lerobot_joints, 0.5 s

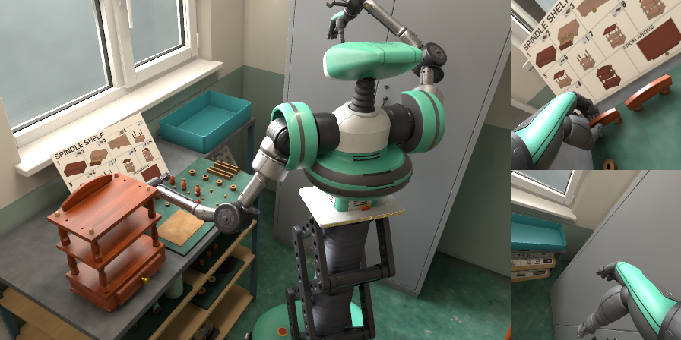R joints 113 37 -74 79 -103 94 -140, 556 -169 570, 0 0 -100, 100 0 0, 96, tips 15 -12 123, 21 106 124, 4 106 125, -13 107 122, -28 104 102. L joints -10 29 41 80 25 -45 5, 334 690 46, 10 11 -99, -70 -69 -15, 6, tips 16 -40 120, 22 -61 124, 4 -61 122, -10 -40 66, -22 -39 59. Torso joints 366. Base. Camera -981 619 1112, 79 -24 -57, -27 -96 3
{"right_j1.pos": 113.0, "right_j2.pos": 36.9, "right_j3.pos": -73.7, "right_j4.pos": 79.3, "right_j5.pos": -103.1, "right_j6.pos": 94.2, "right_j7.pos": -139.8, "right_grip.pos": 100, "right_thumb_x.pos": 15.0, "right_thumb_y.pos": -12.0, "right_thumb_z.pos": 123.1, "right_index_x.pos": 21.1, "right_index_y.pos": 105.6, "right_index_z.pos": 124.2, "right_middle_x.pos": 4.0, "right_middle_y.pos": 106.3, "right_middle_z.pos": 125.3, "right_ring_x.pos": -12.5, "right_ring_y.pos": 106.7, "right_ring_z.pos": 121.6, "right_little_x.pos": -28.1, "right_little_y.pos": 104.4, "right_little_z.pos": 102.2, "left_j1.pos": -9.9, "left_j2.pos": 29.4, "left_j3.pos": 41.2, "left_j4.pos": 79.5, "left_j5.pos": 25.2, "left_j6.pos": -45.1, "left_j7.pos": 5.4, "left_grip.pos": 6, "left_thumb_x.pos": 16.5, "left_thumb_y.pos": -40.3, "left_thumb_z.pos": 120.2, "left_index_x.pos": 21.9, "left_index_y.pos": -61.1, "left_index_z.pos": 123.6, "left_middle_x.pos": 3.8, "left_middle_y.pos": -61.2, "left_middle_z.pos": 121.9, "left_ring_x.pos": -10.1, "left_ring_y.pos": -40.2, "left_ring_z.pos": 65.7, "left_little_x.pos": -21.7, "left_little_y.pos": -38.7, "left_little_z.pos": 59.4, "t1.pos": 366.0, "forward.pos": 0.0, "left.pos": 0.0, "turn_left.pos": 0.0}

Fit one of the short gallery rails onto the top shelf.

{"right_j1.pos": 113.0, "right_j2.pos": 36.9, "right_j3.pos": -73.7, "right_j4.pos": 79.3, "right_j5.pos": -103.1, "right_j6.pos": 94.2, "right_j7.pos": -139.8, "right_grip.pos": 100, "right_thumb_x.pos": 14.9, "right_thumb_y.pos": -12.0, "right_thumb_z.pos": 123.1, "right_index_x.pos": 21.1, "right_index_y.pos": 105.6, "right_index_z.pos": 124.3, "right_middle_x.pos": 3.9, "right_middle_y.pos": 106.3, "right_middle_z.pos": 125.3, "right_ring_x.pos": -12.6, "right_ring_y.pos": 106.7, "right_ring_z.pos": 121.6, "right_little_x.pos": -28.2, "right_little_y.pos": 104.3, "right_little_z.pos": 102.2, "left_j1.pos": -10.9, "left_j2.pos": 29.0, "left_j3.pos": 45.7, "left_j4.pos": 92.6, "left_j5.pos": 18.9, "left_j6.pos": -54.8, "left_j7.pos": 12.9, "left_grip.pos": 0, "left_thumb_x.pos": 17.6, "left_thumb_y.pos": -48.2, "left_thumb_z.pos": 116.9, "left_index_x.pos": 21.7, "left_index_y.pos": -57.9, "left_index_z.pos": 121.8, "left_middle_x.pos": 4.4, "left_middle_y.pos": -57.7, "left_middle_z.pos": 120.6, "left_ring_x.pos": -10.2, "left_ring_y.pos": -40.3, "left_ring_z.pos": 65.8, "left_little_x.pos": -21.4, "left_little_y.pos": -38.7, "left_little_z.pos": 59.4, "t1.pos": 366.0, "forward.pos": 0.0, "left.pos": 0.1, "turn_left.pos": 0.0}
